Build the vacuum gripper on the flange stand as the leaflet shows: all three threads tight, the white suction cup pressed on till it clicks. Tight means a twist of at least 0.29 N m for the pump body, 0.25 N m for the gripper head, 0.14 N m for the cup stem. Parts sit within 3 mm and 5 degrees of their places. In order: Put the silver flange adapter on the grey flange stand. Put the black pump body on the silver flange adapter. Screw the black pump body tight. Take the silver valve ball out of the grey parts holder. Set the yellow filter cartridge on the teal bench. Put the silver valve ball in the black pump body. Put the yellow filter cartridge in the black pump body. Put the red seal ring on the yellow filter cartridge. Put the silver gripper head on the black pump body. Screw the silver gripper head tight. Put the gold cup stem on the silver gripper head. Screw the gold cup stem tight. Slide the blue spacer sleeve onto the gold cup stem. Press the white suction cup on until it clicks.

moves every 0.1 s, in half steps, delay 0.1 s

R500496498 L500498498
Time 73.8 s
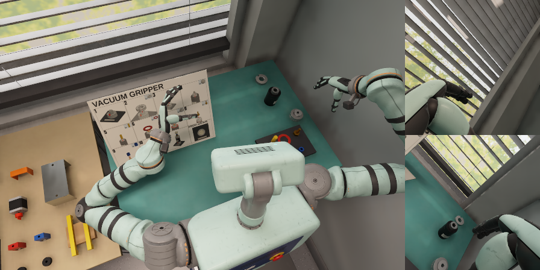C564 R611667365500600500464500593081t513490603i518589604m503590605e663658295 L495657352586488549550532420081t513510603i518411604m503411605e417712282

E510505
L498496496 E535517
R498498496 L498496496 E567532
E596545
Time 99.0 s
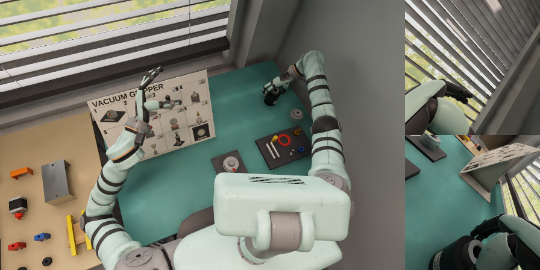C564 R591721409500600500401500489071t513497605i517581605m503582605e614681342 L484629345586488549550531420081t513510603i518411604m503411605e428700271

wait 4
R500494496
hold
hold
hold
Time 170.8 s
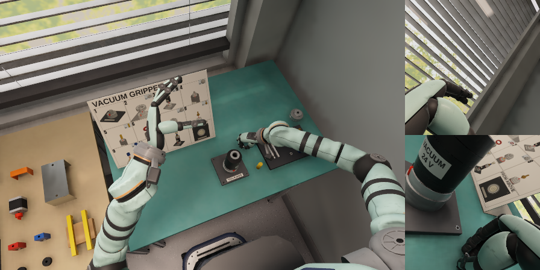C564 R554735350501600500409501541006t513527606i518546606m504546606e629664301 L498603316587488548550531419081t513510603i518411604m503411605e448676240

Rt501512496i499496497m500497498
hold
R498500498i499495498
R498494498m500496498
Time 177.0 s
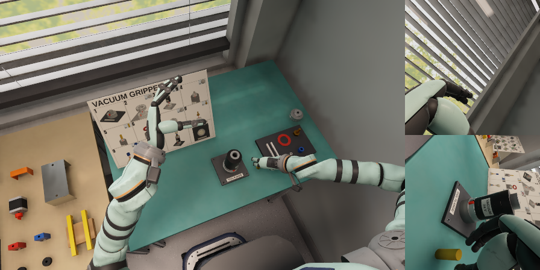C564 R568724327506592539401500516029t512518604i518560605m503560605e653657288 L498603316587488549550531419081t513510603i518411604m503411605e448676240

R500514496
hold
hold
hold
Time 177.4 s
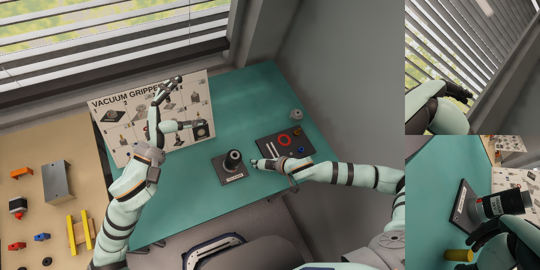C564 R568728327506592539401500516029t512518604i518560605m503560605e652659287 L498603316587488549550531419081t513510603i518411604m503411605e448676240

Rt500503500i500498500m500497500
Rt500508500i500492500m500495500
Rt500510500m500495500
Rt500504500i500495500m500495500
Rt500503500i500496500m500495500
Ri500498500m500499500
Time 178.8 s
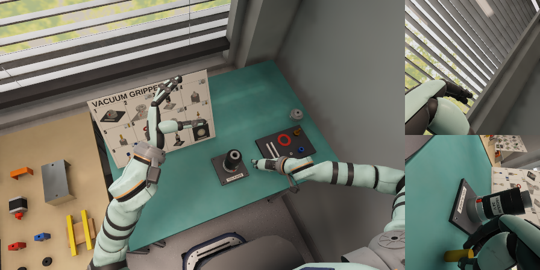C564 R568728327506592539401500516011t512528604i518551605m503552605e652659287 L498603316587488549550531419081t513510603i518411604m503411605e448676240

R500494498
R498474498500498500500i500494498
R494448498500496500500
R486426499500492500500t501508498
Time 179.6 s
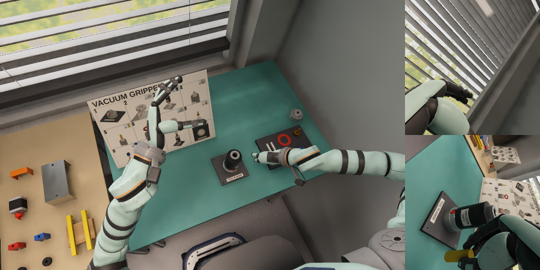C564 R563708327503592540400500507010t512528604i518550605m503551604e653646293 L498603316587488549550531419081t513510603i518411604m503411605e448676240

R440424499500486500500t501509497i499492498m500497499
R428442497500486500500
R422460498500488500500
R434478497500490500500
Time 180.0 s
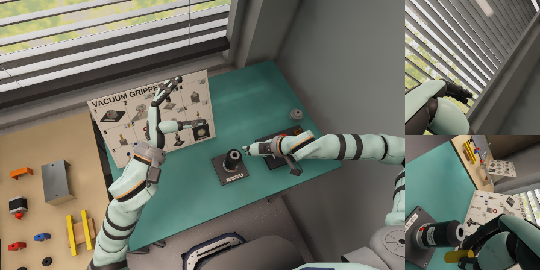C564 R549692327499592539400500497010t512529604i518550606m503551605e644640303 L498603316587488549550531419081t513510603i518411604m503411605e448676240

R452494498500492500500
R476500497
Rt502508498i499494498
hold
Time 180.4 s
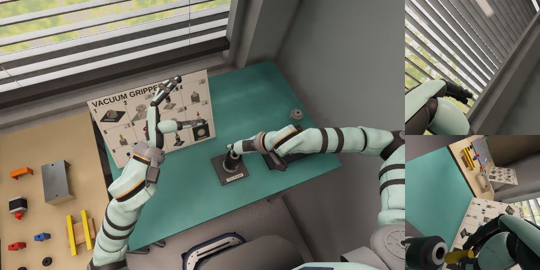C564 R538690328497592539400501491010t512528604i518550606m503551605e635642308 L498603316587488549550531419081t513510603i518411604m503411605e448676240

hold
R502508496492500508500i500494498
R504520494485500515500m500498500
R506528494488500511500t501508498
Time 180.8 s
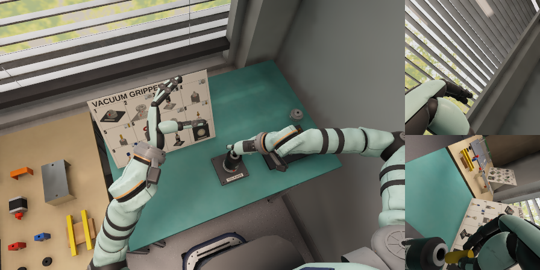C564 R539691327494593537400498491010t512528604i518550606m503551604e636643308 L498603316587488549550531419081t513510603i518411604m503411605e448676240

R504530496496500504500t501507498i500495498
R500528498t501506498
R500524496t501505499i499496499m501499500
R500512496
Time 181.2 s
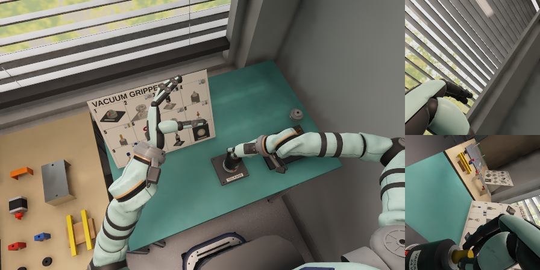C564 R539698327490594532401492491010t512528604i518550605m503551605e638647305 L498603316587488549550531419081t513510603i518411604m503411605e448676240

R500502498t501506498m500499499
Rt501505499
Rt501504499i500497499
Rt501503499i500498499m500499500
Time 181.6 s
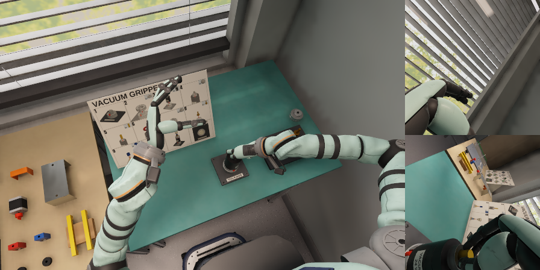C564 R539700327490594532401492491011t512528604i517550606m503551605e637648305 L498603316587488549550531419081t513510603i518411604m503411605e448676240

R500496498500502500500t500501500i500499500
Rt500499500i500501500m500501500
R500496498500502502500i500501500m500502500
R500494498t500498500i500502500m500503500
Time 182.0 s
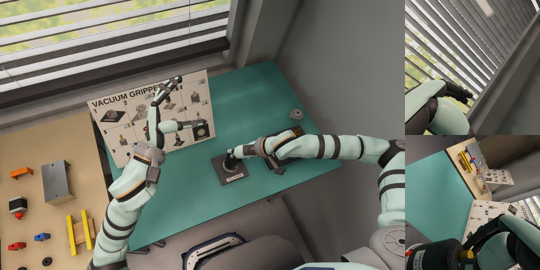C564 R539700327490594532401492492012t512527605i518551606m503551605e637649305 L498603316587488548550531419081t513510603i518411604m503411605e448676240

R500486498t500498500i500503500m500503500
R500476496t500495500i500507500m500505500
R500474496t500494500i500507500m500505500
R500478498
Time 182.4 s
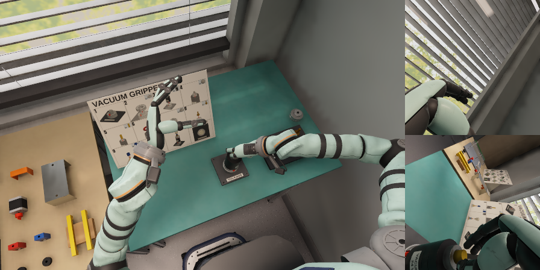C564 R539697327490594532401491493019t512524605i518555606m503555605e638647305 L498603316587488548550531419081t513510603i518411604m503411605e448676240

R500486498t501498500i500502500
Rt501499500
hold
hold
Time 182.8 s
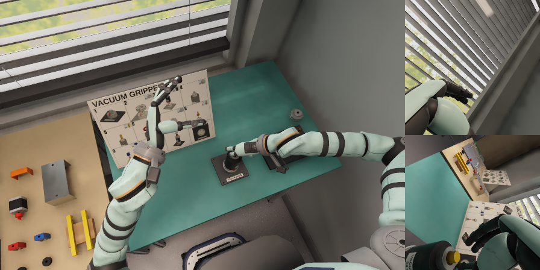C564 R539695327489594532401491493027t513520605i518560606m503559605e638646306 L498603316587488549550531419081t513510603i518411604m503411605e448676240

hold
Rt500497501i500504501m501497498
Rt500488501i498514501m501486489
Rt500478500i496523499m501478473
Rt500475498i495524497m501484468
Rt500481497m501493474
Rm501499484
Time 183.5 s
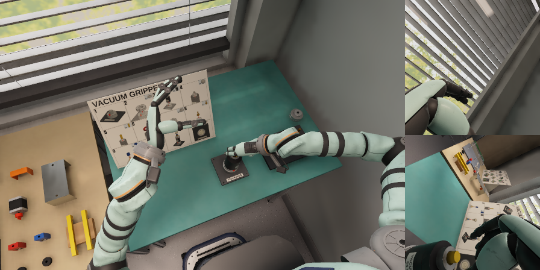C564 R539695327489594532401491493048t513500605i514582606m504538579e638646306 L498603316587488549550531419081t513510603i518411604m503411605e448676240

hold
Rm500499496
Rt500499500
R506498500t500507501i500497501
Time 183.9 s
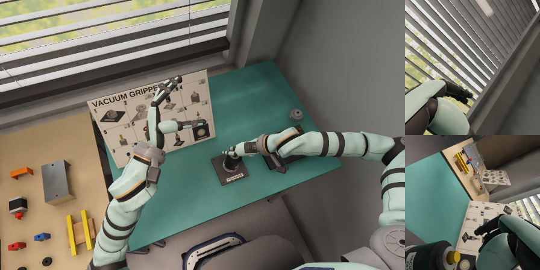C564 R539695327489594532401491493061t513490603i513589604m505537563e638646306 L498603316587488549550531419081t513510603i518411604m503411605e448676240

R525500511496502498500t500511498i500492501
R547502522492504498500t500515492i500489496
R567506531490506498500t500513487i500488490
R582514536490508498500t500511489i500489487
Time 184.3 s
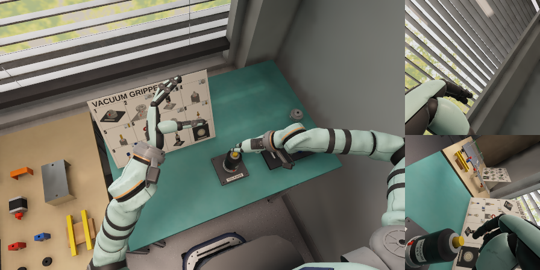C564 R547696330491596528400492495041t513504599i513577603m505536563e642642304 L498603316587488548550531419081t513510603i518411604m503411605e448676240

R588522540488508499500t501511494i501490491
R586528540488508497500t501510498i501490496
R584532542488508497500t501505499i501490499
R582536540488508497500i500495500
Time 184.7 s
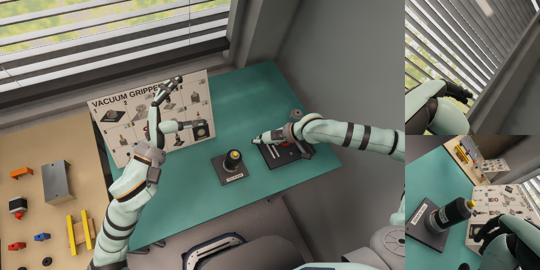C564 R566702339494598519400493502021t514516591i514564592m505536563e651636299 L499603316587488548550531419081t513510603i518411604m503411605e448676240

R580538538488508497500i501496500
R580542536488508497500
R578544536490508496500t500502500i500498500
R576548537490508494500t500501500
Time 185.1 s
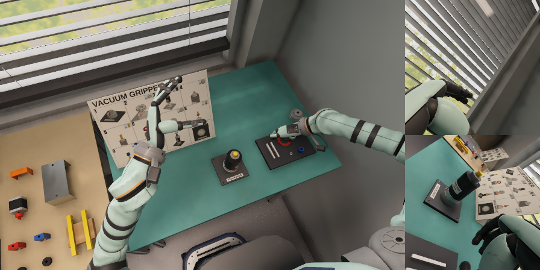C564 R585712347496599510400495509018t514517590i514558592m505536563e654639294 L498603316587488549550531419081t513510603i518411604m503411605e448676240

R574552535490510494500t500502500i500496499m500500499
R567550531490508494500t500502500i500500499m500501500
R551540522492506496500i500499499
R531526515496506496500i500502500
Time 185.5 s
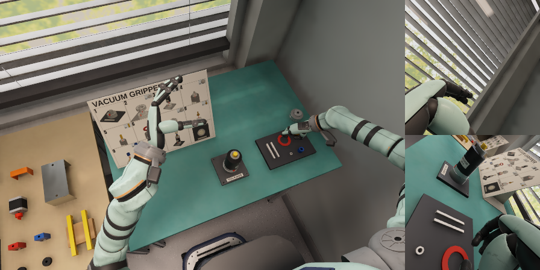C564 R601723355499600501401499515015t514520590i514557591m505537562e652647294 L499603316587488549550531419081t513510603i518411604m503411605e448676240

R514512505t500501500
R502500500500500498500
hold
hold
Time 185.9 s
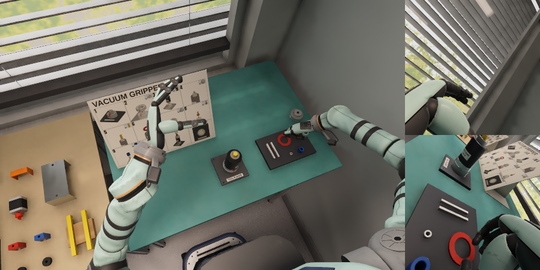C564 R604726356500600499401500516014t514521590i514558591m505537563e650650295 L498603316587488549550531419081t513510603i518411604m503411605e448676240

hold
hold
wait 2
R498516496
R496536496502500500500
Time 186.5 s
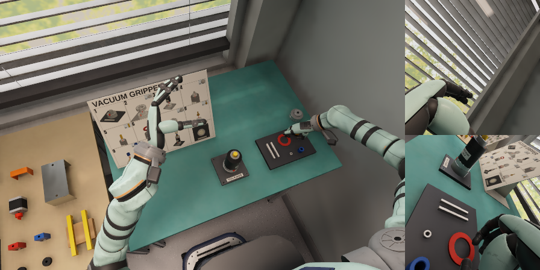C564 R604727356500600500401500516014t514521590i514558591m505537563e650650295 L499603316587488548550531419081t513510603i518411604m503411605e448676240

R496538498
R500530498
R500516496
hold
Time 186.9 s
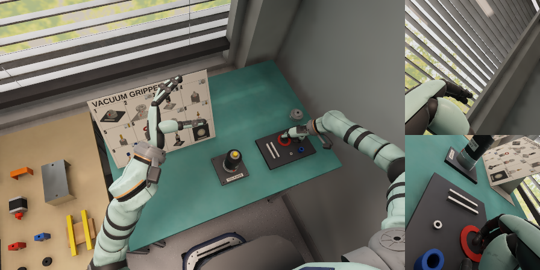C564 R604735356500600500401500516014t514521590i514558591m505537563e647656295 L498603316587488549550531419081t513510603i518411604m503411605e448676240

hold
Ri500500501
Rt500503500i500498501
Rt500505500i500496500
Ri500495500
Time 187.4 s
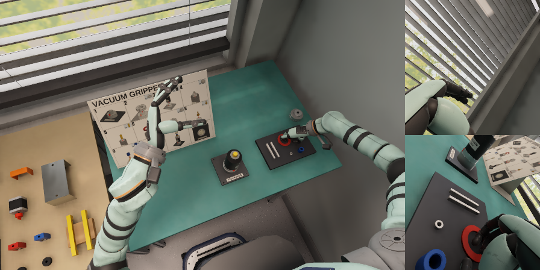C564 R603735356500600500401500516012t514522590i514557592m505537563e647656295 L498603316587488549550531419081t513510603i518411604m503411605e448676240

Ri501495500
Ri501495500
Rt500501500i500495500
Rt500502500i500495500
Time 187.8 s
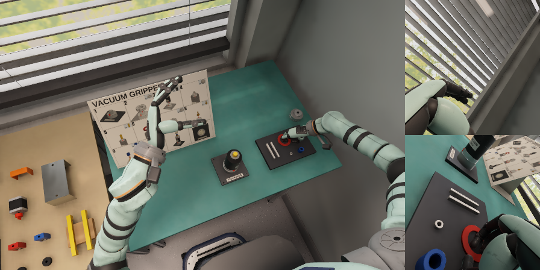C564 R603735356500600500401500516005t514526590i515551591m505537563e647656295 L498603316587488549550531419081t513510603i518411604m503411605e448676240

Rt500503500i500495500
Ri501495500
Rt500499500i500499500
R500498498t501502498i501498498m500500499
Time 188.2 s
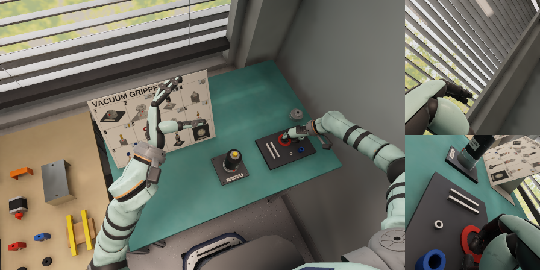C564 R603735356500600500401500516002t514528591i516547592m505537563e647656295 L498603316587488549550531419081t513510603i518411604m503411605e448676240

Rt501503498i500497498m500500497
Rt501504498i501496498
Rm500500497
Rm500500497
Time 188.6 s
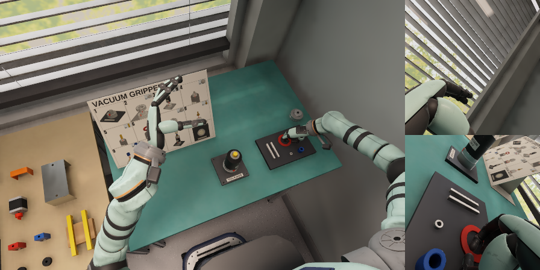C564 R604735356500600500401500516002t515528590i516547591m505537560e647656295 L499603316587488549550531419081t513510603i518411604m503411605e448676240

hold
Rm500500497
hold
R498496498
R498490498m500500498
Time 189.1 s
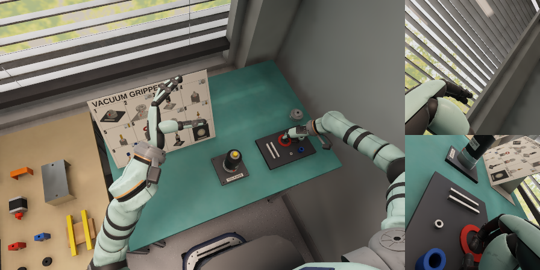C564 R604735356500600500401500516002t515528590i516547591m505537556e647656295 L499603316587488549550531419081t513510603i518411604m503411605e448676240

R498482496
R498474496
R492470490e512476501
R473478475
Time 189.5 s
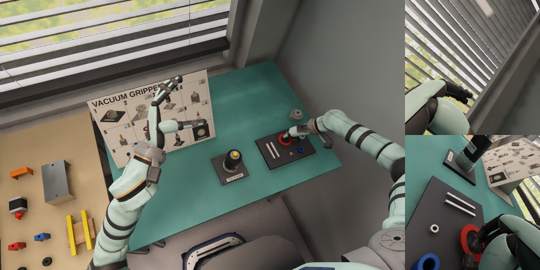C564 R603732356501600501401500517002t515528590i516547592m505537554e648654294 L499603316587488548550531419081t513510603i518411604m503411605e448676240

R454490460
R448496452
R448498454500502502500
R460508466
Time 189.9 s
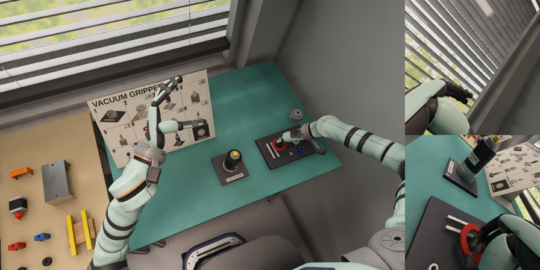C564 R593730348501600501401501517002t515528590i516547591m505537554e651650294 L498603316587488548550531419081t513510603i518411604m503411605e448676240

R477514479
R489510488
hold
hold
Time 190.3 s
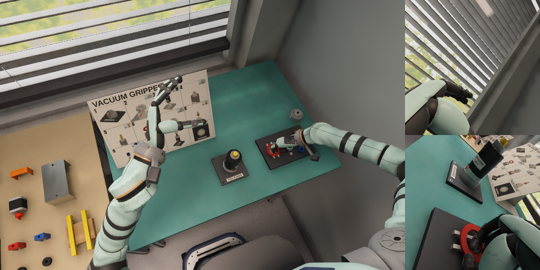C564 R589733344500600501402500517002t515528590i516547591m505537554e651651293 L498603316587488549550531419081t513510603i518411604m503411605e448676240

hold
Rt500502499i500498499
Rt500499500i500499500
Ri500501500
Rt500498500i500502500
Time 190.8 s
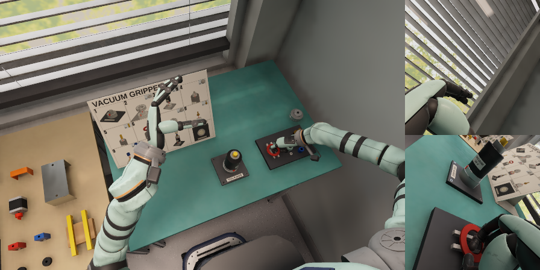C564 R589733344500600501402500517002t515528590i516546591m505537554e651651293 L498603316587488548550531419081t513510603i518411604m503411605e448676240

Rt500496500i500506500m500500501
Rt500492502i499510500m500499504
Rt499495500i498509500m500499506
Rm500500505
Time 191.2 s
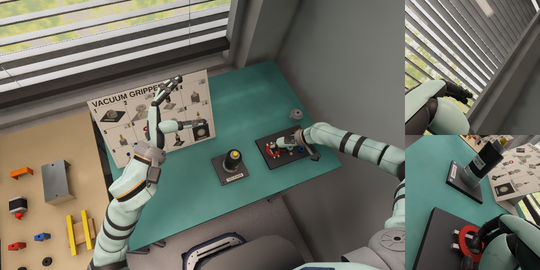C564 R589733344500600501402500517009t515523590i516552591m505537556e651651293 L498603316587488549550531419081t513510603i518411604m503411605e448676240

Rm500500504
hold
R496484498m500500502
R488464499
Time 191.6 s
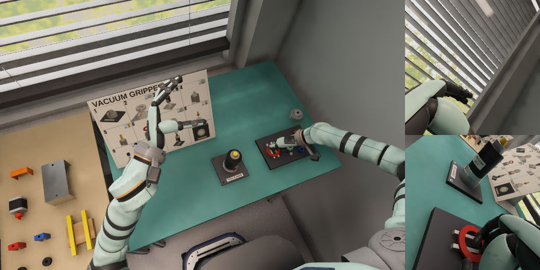C564 R589733344500600501402500517014t514521590i514558591m505536561e651651293 L498603316587488549550531419081t513510603i518411604m503411605e448676240

R480454497
R474456499e495472516
R478470499
R488484499
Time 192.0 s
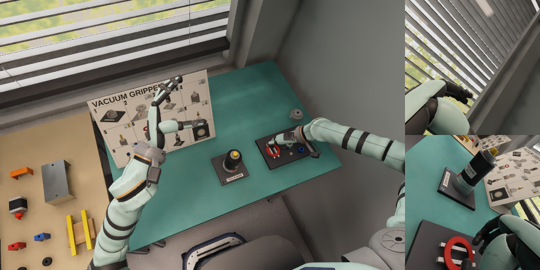C564 R585725344500600501402500517014t514521590i514558591m505536562e651646295 L499603316587488549550531419081t513510603i518411604m503411605e448676240

hold
hold
hold
hold
Rt501500502i500501502
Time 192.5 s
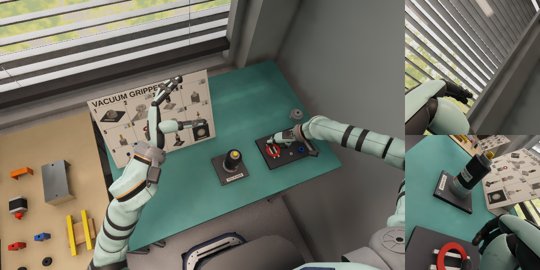C564 R584723345500600501402500517014t514521590i514558591m505536562e651645296 L499603316587488549550531419081t513510603i518411604m503411605e448676240

Rt501495508i499507509m500501510
Rt500484513i501519513m499509527
Rt501475512i503525510m498533539
Rt499475505i504520504m499550531
Rt498484500m500538515
